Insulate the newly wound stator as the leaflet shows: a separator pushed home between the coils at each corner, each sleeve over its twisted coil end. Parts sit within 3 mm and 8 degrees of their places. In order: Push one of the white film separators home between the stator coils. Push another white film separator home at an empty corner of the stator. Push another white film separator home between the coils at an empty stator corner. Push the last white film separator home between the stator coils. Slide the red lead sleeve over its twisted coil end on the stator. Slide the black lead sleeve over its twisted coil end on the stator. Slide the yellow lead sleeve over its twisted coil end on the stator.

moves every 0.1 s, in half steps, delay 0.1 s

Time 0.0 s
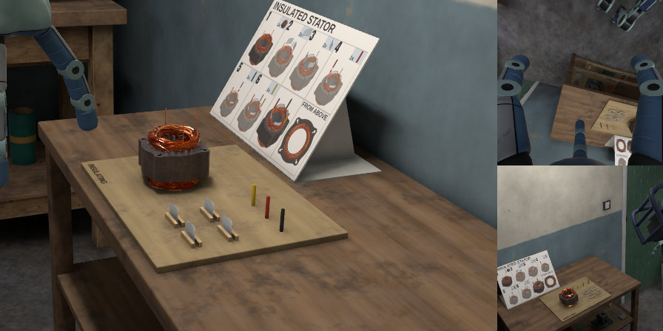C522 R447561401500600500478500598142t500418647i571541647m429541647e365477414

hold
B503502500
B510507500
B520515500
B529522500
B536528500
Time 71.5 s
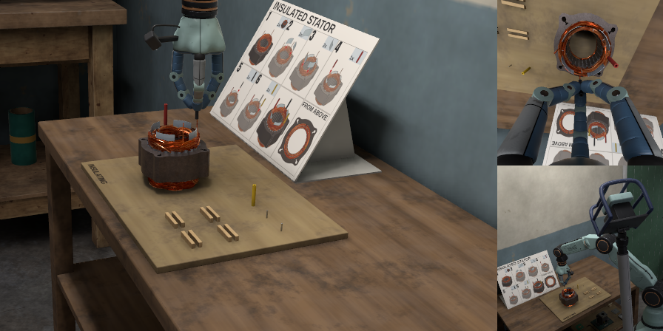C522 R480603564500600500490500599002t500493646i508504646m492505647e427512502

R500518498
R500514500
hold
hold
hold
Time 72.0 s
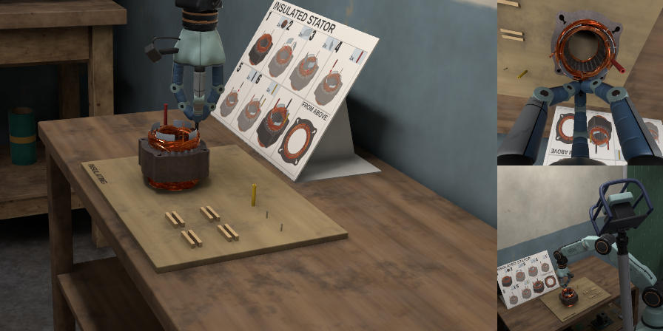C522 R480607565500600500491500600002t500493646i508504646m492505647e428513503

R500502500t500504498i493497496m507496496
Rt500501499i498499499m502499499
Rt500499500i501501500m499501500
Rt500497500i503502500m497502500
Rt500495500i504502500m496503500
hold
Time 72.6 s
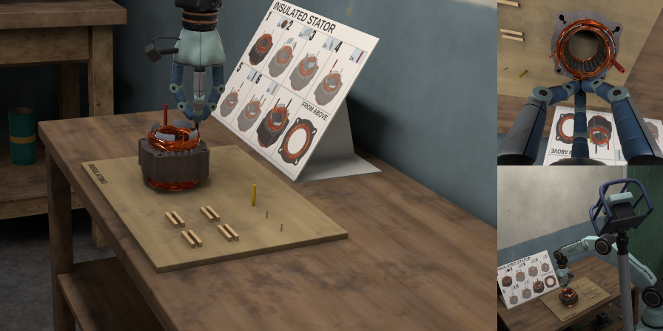C522 R480607565500600500491500600006t500490646i510506646m490506647e428513503

Rt500497500m498501500
hold
Rt500499500
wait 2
R500484500
R505466497500498500500
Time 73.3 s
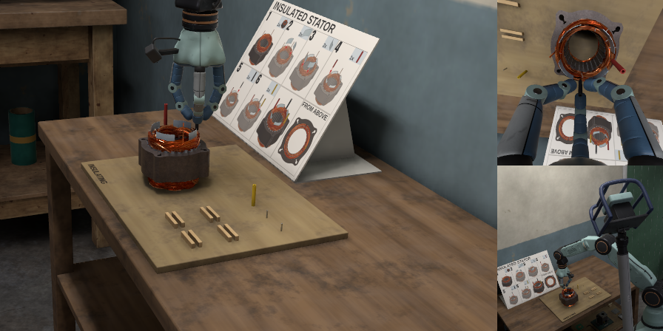C522 R480606565500600500491500600013t500486646i513507647m488508647e428512503

R520452481500494500500
R537448464500490500500
R553470447500486500500
R563504435500484500500
R563534437498482500500
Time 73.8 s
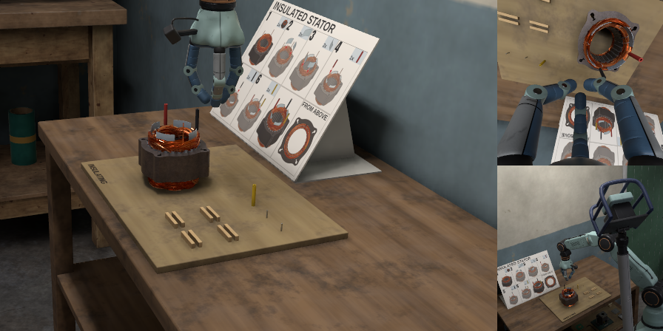C522 R491598554500600501481499598013t500486646i513507647m488508647e431510496

R560552440498482500500
R553568447500482500500
R545574456500484500500
R533574466500484500500
R523564476500482498500
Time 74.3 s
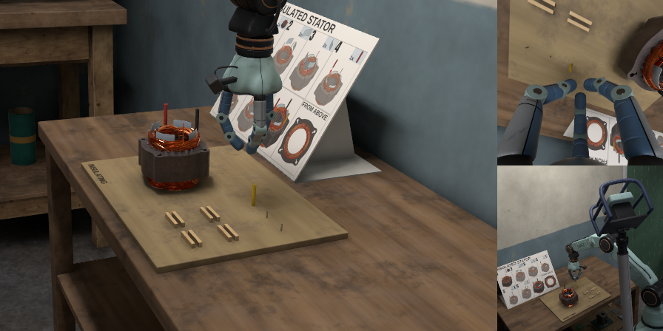C522 R504615541499600500465500594013t500486646i513507647m488508647e441519494

R513546484500484498500
R505530493500490500500
R502516498500494500500
hold
hold
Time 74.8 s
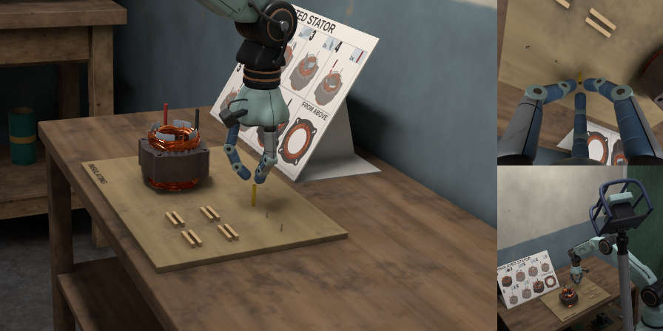C522 R506623539500600500457500590013t500486646i513507647m488508647e443523494

hold
hold
R498510500
R496520499
R496526497
R498526498
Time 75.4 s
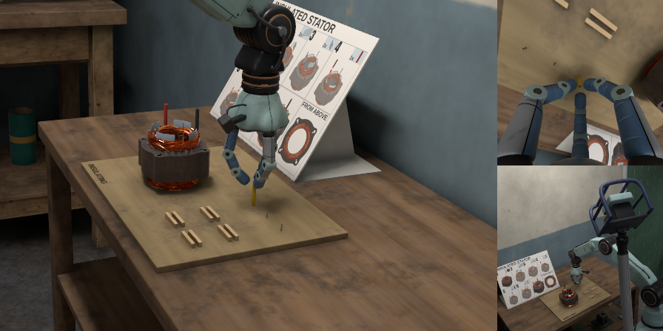C522 R506626539500600500457500590013t500486646i513507647m488508647e444524494

R498522498
R500516500
hold
hold
Rt500505500i495498500m504497500
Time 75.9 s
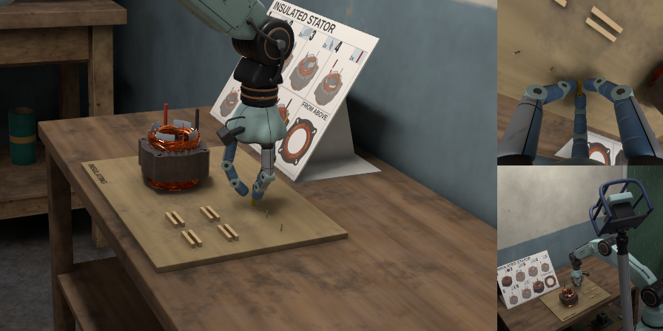C522 R506630538500600500457500590013t500486646i513507647m488508647e444525494

hold
Rt500505500i495498500m505497500
Rt500505500i495497500m505497500
Rt500501500i499499499m501499499
Rt500503498i495497496m505497496
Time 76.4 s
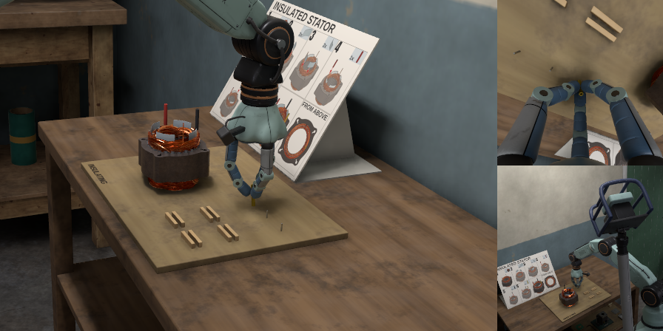C522 R506630538500600500457500590003t500491647i508505648m491505648e444525494

Rt500506496i491495494m510494494
Rm509495495
hold
hold
R500494500
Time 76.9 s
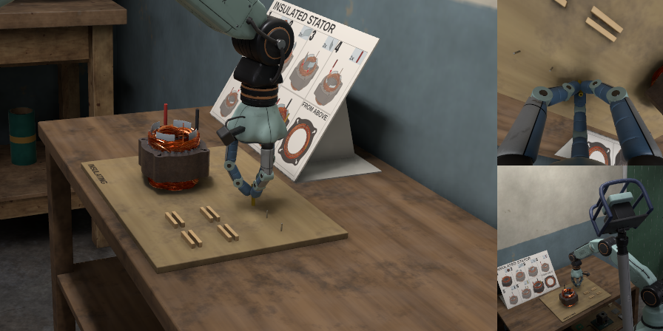C522 R506630538500600500457500590002t500492646i508504646m492504647e444525494

R500486500i492496496
R500474500
R500464500
R500454500
R500448500
